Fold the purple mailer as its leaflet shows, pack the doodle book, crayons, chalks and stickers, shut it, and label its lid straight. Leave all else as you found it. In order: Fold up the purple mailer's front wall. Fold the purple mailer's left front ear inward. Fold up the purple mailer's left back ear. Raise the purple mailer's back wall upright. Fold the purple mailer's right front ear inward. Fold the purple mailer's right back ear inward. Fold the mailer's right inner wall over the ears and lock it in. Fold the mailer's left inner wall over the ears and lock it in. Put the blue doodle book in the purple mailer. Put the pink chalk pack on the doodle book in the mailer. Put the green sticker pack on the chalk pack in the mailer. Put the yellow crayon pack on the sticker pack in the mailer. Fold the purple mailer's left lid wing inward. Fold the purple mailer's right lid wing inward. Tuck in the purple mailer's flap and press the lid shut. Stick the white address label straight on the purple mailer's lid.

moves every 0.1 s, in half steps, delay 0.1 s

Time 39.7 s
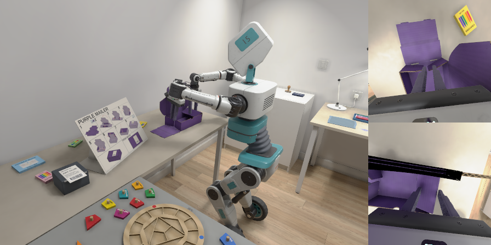C524 R525673678499600500566500575056e594604707 L488673641489599511428485568019e494597560

R496516501
R491544494
R489558493500502498500
R487552501
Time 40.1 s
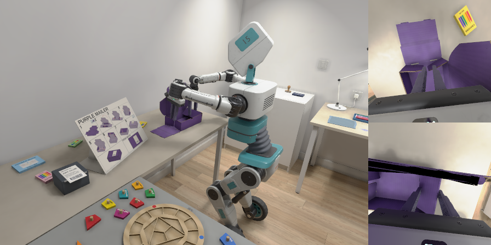C524 R523679677500600500566500575056e593608706 L488673641489599511428485568020e494597560

R491538510500500500484
R498520516
R505506522502500500466
R513502525
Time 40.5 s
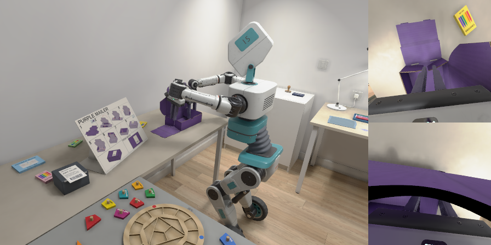C524 R524685680500600500566500575027e593610706 L488673641489599511428485568019e494597560

R505496513500500500490
R504496509500502498490
R503498507500502500490
R501498504502500500492
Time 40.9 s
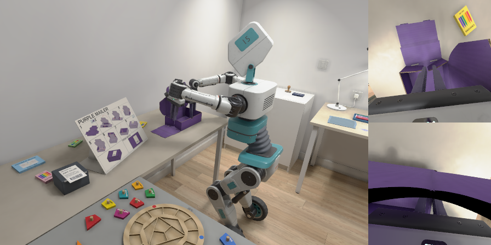C524 R525684682500600499566500575013e595610708 L488673641489599511428485568019e494597560

R498498502502500500493
R498498502500502500494
R496498499500502500495 L503516495
R496498499500502502495 L503502495
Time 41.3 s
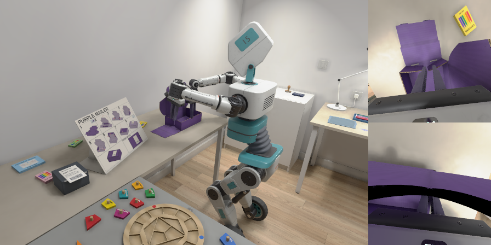C524 R525685682501600501566498575009e594610707 L488673641489599511428485568019e494596560

L505486497496510501481
L507468504500526508500
L512458509505542515500
L519460515508552520500
